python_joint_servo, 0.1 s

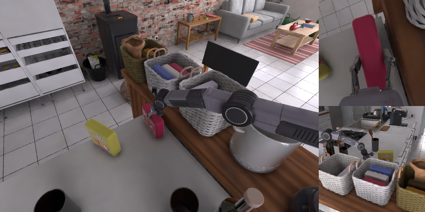R joints 27 92 25 -16 38 33, 616 -348 1034, 31 -34 -89, -75 -66 0, 49. Camera 479 195 1624, 14 -71 -69, -98 -18 -1
arm.servo_j([0.466, 1.599, 0.445, -0.277, 0.668, 0.568])
arm.gripper.move(0.049)

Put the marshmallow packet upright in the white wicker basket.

arm.servo_j([0.464, 1.569, 0.478, -0.181, 0.784, 0.496])
arm.gripper.move(0.037)
